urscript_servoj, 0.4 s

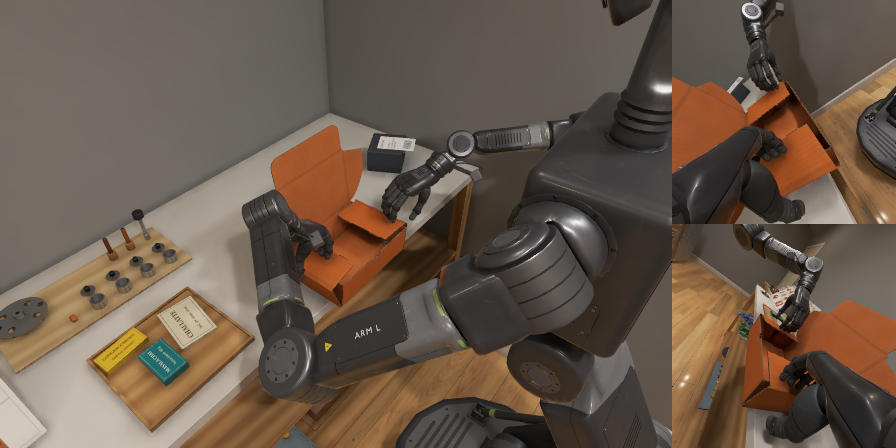R joints 31 55 -52 104 97 -37 -52, 417 -150 905, 15 30 -94, 34 88 34, 52, tips 15 14 125, 21 80 125, 4 81 125, -12 81 122, -27 82 109. L joints 46 33 -47 88 79 -79 -49, 463 129 926, 0 5 -100, -7 100 5, 69, tips 15 -4 124, 21 -88 125, 4 -89 125, -13 -90 122, -28 -91 108. Torso joints 380. Base. Camera -68 613 1639, 53 -56 -64, -75 -66 -5
servoj([0.5436, 0.9618, -0.9009, 1.8121, 1.6985, -0.6528, -0.8993]) # right
rq_move(118) # right
set_thumb([0.015, 0.014, 0.125]) # right
set_index([0.021, 0.080, 0.125]) # right
set_middle([0.004, 0.081, 0.125]) # right
set_ring([-0.012, 0.081, 0.122]) # right
set_little([-0.027, 0.082, 0.109]) # right
servoj([0.8085, 0.5823, -0.8136, 1.5381, 1.3754, -1.3752, -0.8537]) # left
rq_move(71) # left
set_thumb([0.015, -0.004, 0.124]) # left
set_index([0.021, -0.088, 0.125]) # left
set_middle([0.004, -0.089, 0.125]) # left
set_ring([-0.013, -0.090, 0.122]) # left
set_little([-0.028, -0.091, 0.108]) # left
set_torso([0.380])
set_base([0.000, 0.000, 0.0000])

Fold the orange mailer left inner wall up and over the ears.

servoj([0.5319, 0.9405, -0.9120, 1.7727, 1.6900, -0.6528, -0.9237]) # right
rq_move(121) # right
set_thumb([0.016, 0.014, 0.124]) # right
set_index([0.021, 0.078, 0.126]) # right
set_middle([0.004, 0.080, 0.126]) # right
set_little([-0.027, 0.083, 0.109]) # right
servoj([0.8109, 0.5796, -0.8151, 1.5332, 1.3746, -1.3765, -0.8552]) # left
rq_move(70) # left
set_index([0.021, -0.089, 0.125]) # left
set_ring([-0.012, -0.090, 0.122]) # left
set_base([0.000, 0.000, -0.0004])
